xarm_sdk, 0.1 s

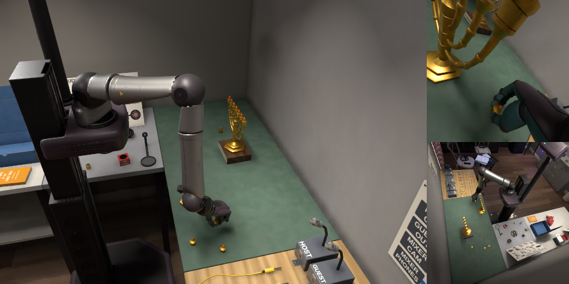R 425 -220 52, 0 0 -100, 87 49 0, 10, tips 15 33 123, 25 57 125, 6 58 124, -9 41 57, -21 40 52. Base. Camera 205 -1036 1024, 20 79 -58, 97 -24 0
arm.set_servo_cartesian([425.1, -220.4, 51.8, 180.0, 0.1, 119.6])
arm.set_gripper_position(92)
arm.move_thumb(14.8, 32.6, 123.5)
arm.move_index(24.6, 57.4, 125.4)
arm.move_middle(5.6, 58.5, 124.4)
arm.move_ring(-9.5, 40.9, 57.4)
arm.move_little(-21.3, 40.4, 52.0)
base.move(0.0, 0.0, 0.0)

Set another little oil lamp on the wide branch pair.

arm.set_servo_cartesian([424.6, -220.0, 51.8, 180.0, 0.1, 119.6])
arm.set_gripper_position(1)
arm.move_thumb(16.0, 45.4, 119.5)
arm.move_index(22.8, 50.1, 122.9)
arm.move_middle(5.6, 53.5, 122.5)
arm.move_ring(-10.5, 41.8, 56.6)
arm.move_little(-21.0, 40.4, 51.9)
